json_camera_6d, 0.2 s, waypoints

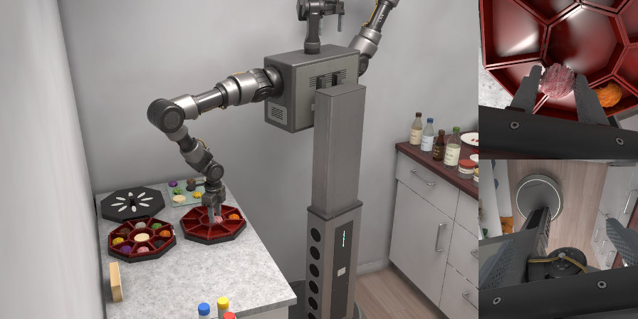R 405 -573 2159, 3 91 42, 82 -27 51, 110. L -95 228 1928, 4 91 42, 45 -39 80, 40. Base. Camera 1936, -3 -91 -42
{"right": {"position": [0.405, -0.573, 2.159], "rotation": [-0.573, -0.330, 0.750, 0.819, -0.267, 0.508], "gripper": 0.110}, "left": {"position": [-0.095, 0.228, 1.928], "rotation": [-0.890, -0.156, 0.428, 0.454, -0.388, 0.802], "gripper": 0.040}, "base": [0.000, 0.000, 0.000]}

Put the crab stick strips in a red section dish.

{"right": {"position": [0.404, -0.573, 2.159], "rotation": [-0.574, -0.337, 0.746, 0.819, -0.261, 0.511], "gripper": 0.110}, "left": {"position": [-0.087, 0.248, 1.884], "rotation": [-0.912, -0.141, 0.385, 0.408, -0.398, 0.822], "gripper": 0.039}, "base": [0.000, 0.000, 0.000]}
